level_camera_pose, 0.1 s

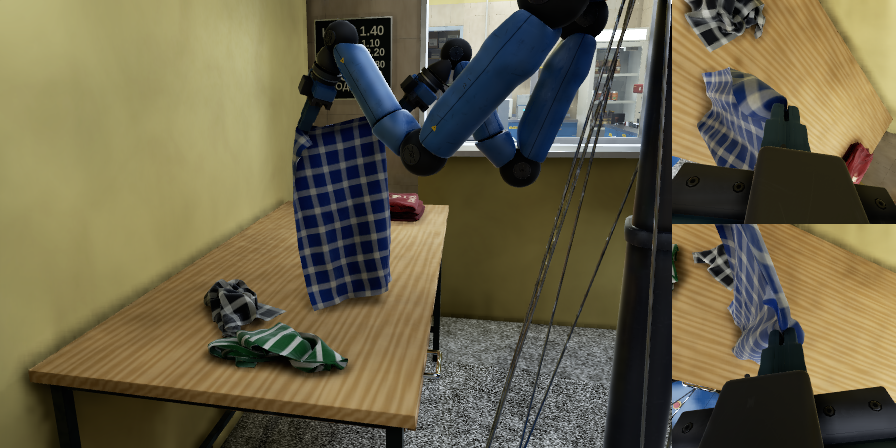R 139 89 1412, -69 71 15, -17 -36 92, 2. L -76 87 1331, -40 84 36, -21 -47 86, 3. Base. Camera 1359, 0 25 97, 100 2 0
R535522603431571515483464592002 L481522583460584536479453586003 B500500500

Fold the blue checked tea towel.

R535522603431571515483464592000 L481522583460584536479453586000 B507452509
